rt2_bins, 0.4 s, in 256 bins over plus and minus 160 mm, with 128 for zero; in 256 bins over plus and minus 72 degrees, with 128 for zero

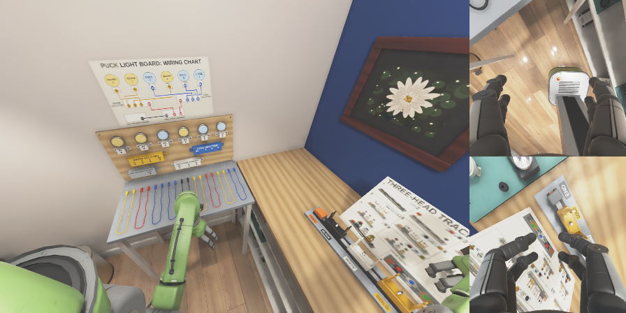R 386 -578 193, 0 0 -100, -3 100 0, 34, tips 18 -25 146, 18 25 147, -18 25 146, -18 -25 146. L 390 243 78, 0 0 -100, 0 -100 0, 126, tips 18 74 147, 18 -74 147, -18 -74 147, -18 74 147. Base. Camera 117 17 783, 77 17 -62, 22 -98 0

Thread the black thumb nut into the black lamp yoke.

0 91 85 132 128 127 157 183 128 128 128 128 128 128 128 128 128 128 128 128 128 128 128 128 128 128 0 128 128 128 128 128 128 128 128 128 128 128 128 128 128 128
